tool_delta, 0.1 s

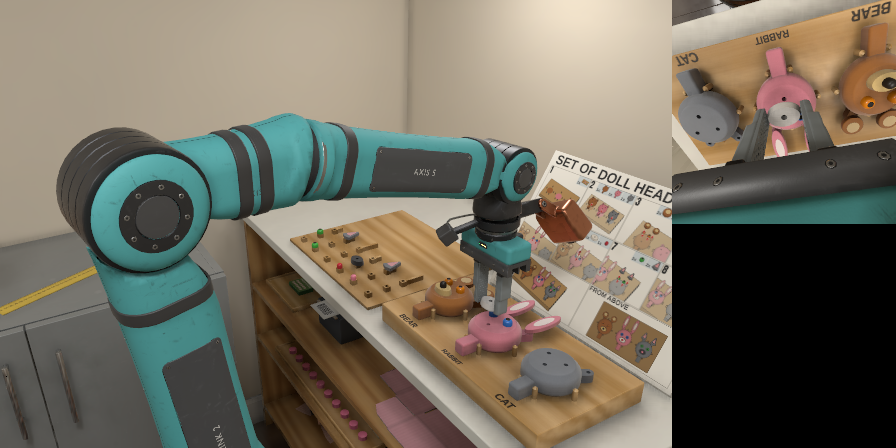R 234 542 875, 0 100 0, -48 0 88, 37. Base. Camera 666, -1 41 91, 100 3 0

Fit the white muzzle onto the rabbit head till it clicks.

R500500505500500500493 B500500500
